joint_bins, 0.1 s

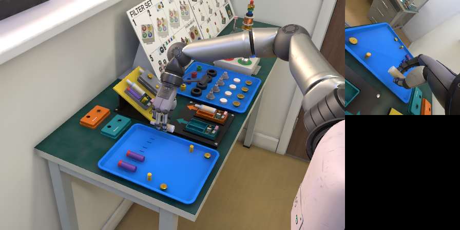R joints 118 74 43 84 -41 -66 -89, 452 -330 65, 1 -1 -100, 18 98 0, 16, tips 12 24 104, 21 52 106, 6 53 105, -8 35 48. Torso joints 729. Base. Camera 259 443 697, 17 -78 -60, -96 -26 6

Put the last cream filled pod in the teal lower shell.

133 142 128 127 119 118 122 4 128 128 128 128 128 128 128 128 128 128 128 128 128 128 128 128
